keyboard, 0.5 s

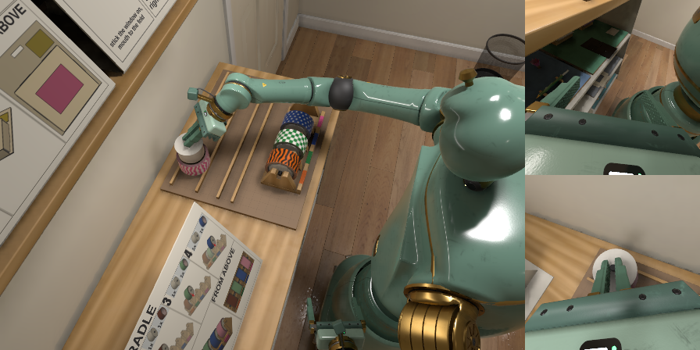R -218 835 607, -71 66 -24, -31 2 95, 11. L 172 1027 206, -4 47 88, 100 4 2, 110. Camera 1823, -1 86 51, 100 1 0

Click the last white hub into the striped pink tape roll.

R> f43 x11
